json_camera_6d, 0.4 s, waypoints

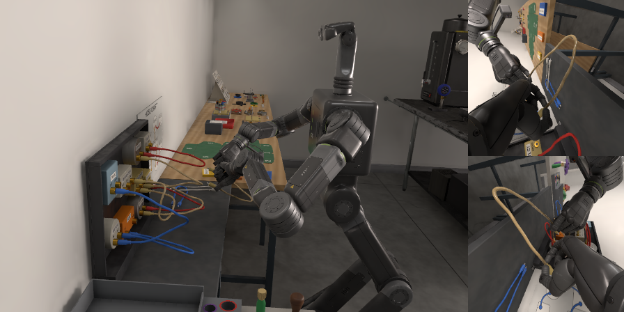R -77 66 1662, -75 62 22, -3 29 -96, 0, tips 17 37 106, 19 55 108, 6 44 63, -10 43 55, -22 41 51. L -72 120 1541, -74 61 26, -10 28 -95, 0, tips 18 -38 105, 19 -55 107, 6 -45 63, -10 -42 56, -22 -42 51. Base. Camera 1513, 4 -95 -29
{"right": {"position": [-0.077, 0.066, 1.662], "rotation": [0.660, 0.725, 0.196, -0.034, 0.289, -0.957], "gripper": 0.000, "thumb": [0.017, 0.037, 0.106], "index": [0.019, 0.055, 0.108], "middle": [0.006, 0.044, 0.063], "ring": [-0.010, 0.043, 0.055], "little": [-0.022, 0.041, 0.051]}, "left": {"position": [-0.072, 0.120, 1.541], "rotation": [0.659, 0.738, 0.144, -0.105, 0.280, -0.954], "gripper": 0.000, "thumb": [0.018, -0.038, 0.105], "index": [0.019, -0.055, 0.107], "middle": [0.006, -0.045, 0.063], "ring": [-0.010, -0.042, 0.056], "little": [-0.022, -0.042, 0.051]}, "base": [0.000, 0.000, 0.000]}

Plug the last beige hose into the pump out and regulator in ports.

{"right": {"position": [-0.055, 0.059, 1.660], "rotation": [0.661, 0.724, 0.197, -0.033, 0.290, -0.956], "gripper": 0.000, "thumb": [0.018, 0.044, 0.103], "index": [0.020, 0.048, 0.104], "middle": [0.006, 0.044, 0.064], "ring": [-0.010, 0.043, 0.055], "little": [-0.022, 0.041, 0.051]}, "left": {"position": [-0.057, 0.101, 1.527], "rotation": [0.655, 0.750, 0.094, -0.177, 0.273, -0.946], "gripper": 0.000, "thumb": [0.019, -0.048, 0.099], "index": [0.021, -0.045, 0.101], "middle": [0.006, -0.044, 0.063], "ring": [-0.010, -0.044, 0.056], "little": [-0.021, -0.042, 0.051]}, "base": [0.000, 0.000, 0.000]}
